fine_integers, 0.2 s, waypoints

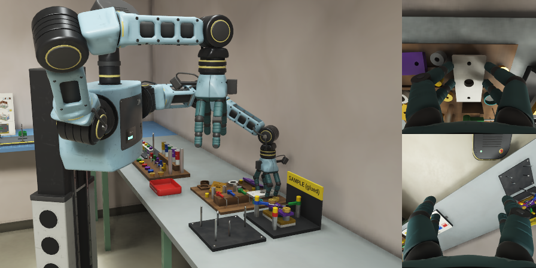R 389 -271 381, 0 0 -100, 0 100 0, 112, tips 19 -66 131, 19 66 131, -19 66 131, -19 -66 131. L 516 397 31, 0 0 -100, 53 -85 0, 51, tips 19 34 131, 19 -34 131, -19 -34 131, -19 34 131. Base. Camera 509 -1156 566, -16 97 -20, 99 16 1
38932,-27057,38113,8,-31392,-10,11170,1858,-6585,13116,1857,6570,13121,-1857,6570,13121,-1857,-6569,13121,51615,39691,3122,30174,8657,59,5099,1856,3360,13085,1857,-3359,13122,-1857,-3364,13116,-1857,3365,13108,0,0,0

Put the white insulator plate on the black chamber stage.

38942,-27052,38112,8,-31387,-34,11170,1858,-6583,13116,1857,6567,13123,-1857,6567,13123,-1857,-6567,13123,51587,39670,3990,30173,8657,58,3599,1856,2382,12892,1857,-1707,12769,-1857,-1715,12766,-1857,1622,12714,-28,7,1
